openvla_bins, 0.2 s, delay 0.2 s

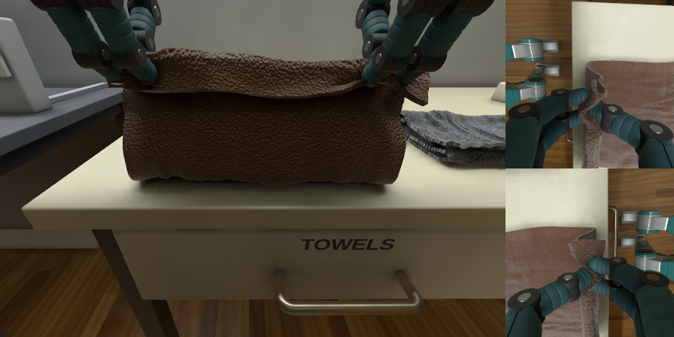R 104 -79 171, 0 87 49, 0 49 -87, 0, tips 0 -5 141, 12 7 143, -12 6 143. L -93 -80 169, 1 87 49, 1 -49 87, 0, tips 0 6 141, 12 -8 143, -12 -7 143. Base. Head 0 30. Camera 929, 0 -87 -50

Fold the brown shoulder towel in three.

128 127 140 128 128 128 0 128 128 128 128 128 128 128 128 128 129 128 140 128 128 128 0 128 128 128 128 128 128 128 128 128 128 128 128 128 128
